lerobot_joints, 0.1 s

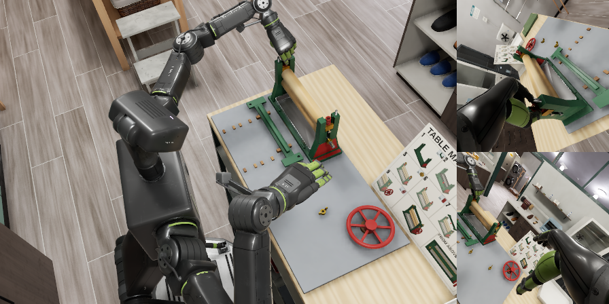R joints 134 68 -72 120 -73 80 -146, 349 -196 475, 29 17 -94, 81 47 34, 96, tips 15 -12 123, 21 106 124, 4 106 125, -13 107 122, -28 104 102. L joints 98 61 -86 53 124 -87 -93, 545 450 227, 27 2 -96, -14 99 -1, 5, tips 16 -31 124, 16 -58 126, 7 -45 63, -10 -43 56, -22 -42 51. Torso joints 461. Base. Camera 161 -618 1310, 6 56 -82, 96 -26 -11
{"right_j1.pos": 133.8, "right_j2.pos": 68.2, "right_j3.pos": -72.3, "right_j4.pos": 120.2, "right_j5.pos": -72.9, "right_j6.pos": 79.9, "right_j7.pos": -146.1, "right_grip.pos": 100, "right_thumb_x.pos": 15.0, "right_thumb_y.pos": -12.0, "right_thumb_z.pos": 123.1, "right_index_x.pos": 21.1, "right_index_y.pos": 105.6, "right_index_z.pos": 124.2, "right_middle_x.pos": 4.0, "right_middle_y.pos": 106.3, "right_middle_z.pos": 125.3, "right_ring_x.pos": -12.5, "right_ring_y.pos": 106.7, "right_ring_z.pos": 121.6, "right_little_x.pos": -28.1, "right_little_y.pos": 104.4, "right_little_z.pos": 102.2, "left_j1.pos": 97.7, "left_j2.pos": 61.0, "left_j3.pos": -85.6, "left_j4.pos": 52.5, "left_j5.pos": 124.2, "left_j6.pos": -86.7, "left_j7.pos": -93.3, "left_grip.pos": 5, "left_thumb_x.pos": 16.2, "left_thumb_y.pos": -31.2, "left_thumb_z.pos": 124.0, "left_index_x.pos": 16.2, "left_index_y.pos": -58.1, "left_index_z.pos": 126.1, "left_middle_x.pos": 6.7, "left_middle_y.pos": -44.7, "left_middle_z.pos": 62.7, "left_ring_x.pos": -10.3, "left_ring_y.pos": -42.6, "left_ring_z.pos": 56.2, "left_little_x.pos": -22.0, "left_little_y.pos": -41.8, "left_little_z.pos": 51.0, "t1.pos": 461.1, "forward.pos": 0.0, "left.pos": 0.0, "turn_left.pos": 0.0}

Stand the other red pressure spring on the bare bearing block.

{"right_j1.pos": 133.8, "right_j2.pos": 68.2, "right_j3.pos": -72.3, "right_j4.pos": 120.2, "right_j5.pos": -72.9, "right_j6.pos": 79.9, "right_j7.pos": -146.1, "right_grip.pos": 100, "right_thumb_x.pos": 14.9, "right_thumb_y.pos": -12.0, "right_thumb_z.pos": 123.1, "right_index_x.pos": 21.1, "right_index_y.pos": 105.6, "right_index_z.pos": 124.2, "right_middle_x.pos": 3.9, "right_middle_y.pos": 106.3, "right_middle_z.pos": 125.3, "right_ring_x.pos": -12.6, "right_ring_y.pos": 106.7, "right_ring_z.pos": 121.6, "right_little_x.pos": -28.2, "right_little_y.pos": 104.3, "right_little_z.pos": 102.2, "left_j1.pos": 97.7, "left_j2.pos": 60.9, "left_j3.pos": -85.6, "left_j4.pos": 52.5, "left_j5.pos": 124.2, "left_j6.pos": -86.7, "left_j7.pos": -93.3, "left_grip.pos": 0, "left_thumb_x.pos": 16.2, "left_thumb_y.pos": -36.2, "left_thumb_z.pos": 123.0, "left_index_x.pos": 16.2, "left_index_y.pos": -52.1, "left_index_z.pos": 124.1, "left_middle_x.pos": 6.7, "left_middle_y.pos": -44.2, "left_middle_z.pos": 62.9, "left_ring_x.pos": -10.7, "left_ring_y.pos": -42.1, "left_ring_z.pos": 56.0, "left_little_x.pos": -21.5, "left_little_y.pos": -41.8, "left_little_z.pos": 50.9, "t1.pos": 461.1, "forward.pos": 0.0, "left.pos": -0.1, "turn_left.pos": 0.0}
